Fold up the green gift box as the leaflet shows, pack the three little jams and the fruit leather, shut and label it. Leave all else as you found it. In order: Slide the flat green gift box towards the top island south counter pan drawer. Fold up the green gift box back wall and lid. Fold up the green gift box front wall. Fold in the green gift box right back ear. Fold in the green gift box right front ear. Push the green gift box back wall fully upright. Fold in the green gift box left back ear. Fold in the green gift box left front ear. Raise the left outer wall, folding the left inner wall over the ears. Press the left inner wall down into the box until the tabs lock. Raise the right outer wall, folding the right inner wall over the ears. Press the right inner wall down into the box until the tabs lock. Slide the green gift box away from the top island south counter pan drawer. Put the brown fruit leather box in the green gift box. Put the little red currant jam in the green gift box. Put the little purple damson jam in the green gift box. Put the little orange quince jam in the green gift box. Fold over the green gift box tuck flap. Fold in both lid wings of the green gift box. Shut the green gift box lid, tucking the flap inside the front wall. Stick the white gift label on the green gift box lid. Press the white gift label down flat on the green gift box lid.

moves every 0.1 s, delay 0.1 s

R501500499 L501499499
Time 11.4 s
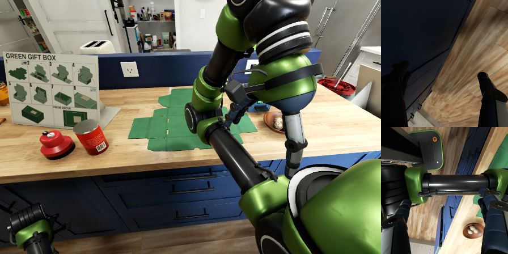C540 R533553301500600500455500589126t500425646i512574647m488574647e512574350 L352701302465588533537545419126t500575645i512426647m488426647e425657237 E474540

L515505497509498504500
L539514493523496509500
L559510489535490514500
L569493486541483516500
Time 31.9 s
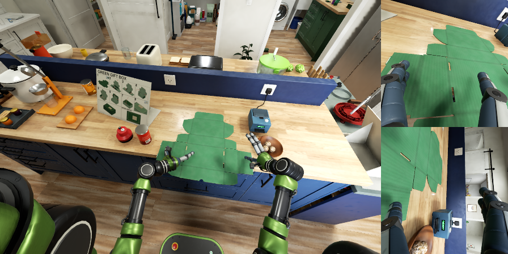C550 R578672363457521588491402519126t500409637i512574647m488574647e563659241 L488689360527547584596487476126t500575645i512426647m488424646e448658231 E508550

R514491555505479503500t500513507 L553506457508495511500
R508498551505481504500 L550507461508496509500
R503503546505483505500t500504501 L547508467507497507500
R498508541505484505500 L539509475506499504500
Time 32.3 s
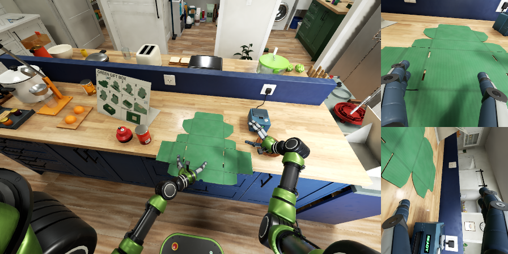C550 R581669381436514575491401511126t500423645i512574647m488574647e575653265 L505691346515543589598503482126t500575645i512426647m488426647e436656225 E508550

R494513539505485505500 L531511483505500501500
R493513531504488504500 L520513489
R494508518 L510512494
L504510497
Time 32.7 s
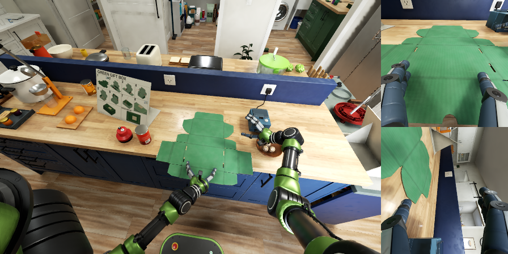C550 R580672395422505563496400504126t500425645i512574647m488574647e584642283 L516695340512538592598508484126t500575645i512426647m488426647e432657231 E508550

R498500500 L501510498
L500508498
hold
R495502502501500500500
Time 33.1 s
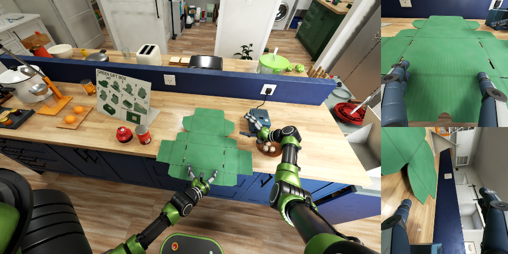C550 R579673396421505561496400503126t500425645i512574647m488574647e585640286 L517698339513537592598507484126t500575646i512426647m488426647e433657232 E508550

R485506508501500501500 L499501500
R476508512
R470509513501500502500
R468507512502500502500 Lt500501500
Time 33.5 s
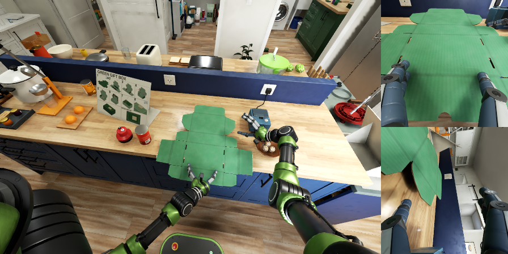C550 R575674399421504561497400502126t500425645i512574647m488574647e583639288 L517699339513537592598507483126t500575646i512426647m488426647e433657232 E508550

R466505510502500502500
R466503508502501502500
R465502507502501502500
R471501505502500502500 L500494502501500500500
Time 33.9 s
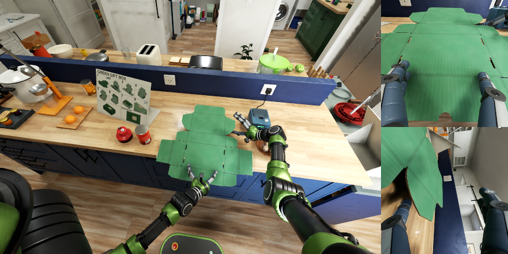C550 R564677402421500561500400500126t500425645i512574647m488574647e579639289 L517699339513538592598507484126t500576646i512426647m488426647e433657232 E508550

R482500502 L501483506502501500500
R492500500501500501500 L502478515504503500500
R498499499 L504482524506505500500t500499500
L505489532507506499500
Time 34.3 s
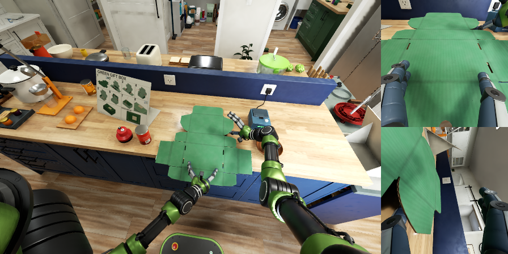C550 R557677404421498561502400499126t500425645i512574647m488574647e576640289 L518695341514536592598507483126t500576646i512426647m488426647e434657232 E508550

Rt500500501 L505493536507506498500
L504499535508507498500
L503505530509508498500
L501510521509507498500
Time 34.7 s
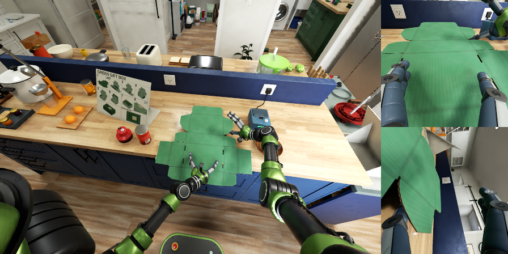C550 R557677404421497561502400498126t500424646i512574647m488574647e576640289 L519693353521529594597508476126t500575646i512426647m488426647e440659236 E508550

L500512512507505498500
L499511505505503498500
L499511501
Rt500501500 L499510500
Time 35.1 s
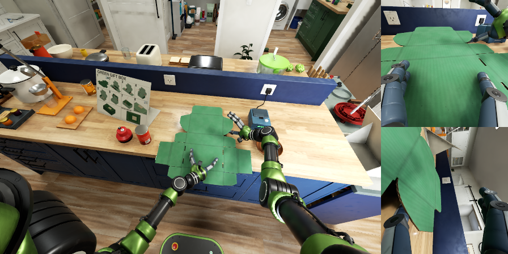C550 R557677404421497561502400498126t500424646i512574647m488574647e576640289 L520696359528520594595508470126t500575646i512426647m488425646e444659240 E508550

hold
Lt500501500m500502501
hold
hold
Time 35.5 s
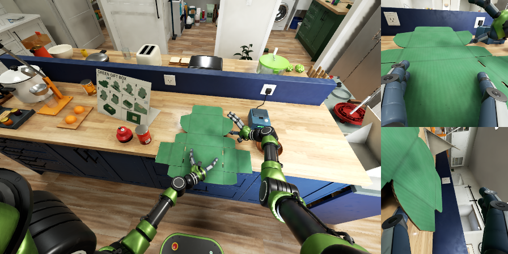C550 R557677404421497561502400498126t500424645i512574647m488574647e576640290 L520697359528518594595507470126t500575646i512426647m488425646e445659241 E508550

R499487496502495503500
R498476492504490505500t500502501 Lt500501499m500503501
R499467488504484506500t500503501
R500465486503480505500
